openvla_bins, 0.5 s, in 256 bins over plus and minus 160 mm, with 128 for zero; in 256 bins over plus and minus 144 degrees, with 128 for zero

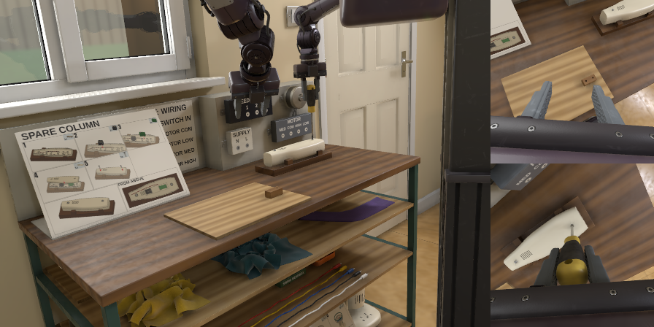R 241 -245 1601, 8 96 27, 98 -13 16, 33. L 14 -130 1084, -6 56 82, 98 -12 16, 55. Base. Camera 1182, -8 -96 -26

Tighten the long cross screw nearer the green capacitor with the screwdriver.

128 123 127 130 150 134 1 128 128 128 128 128 128 126 128 128 128
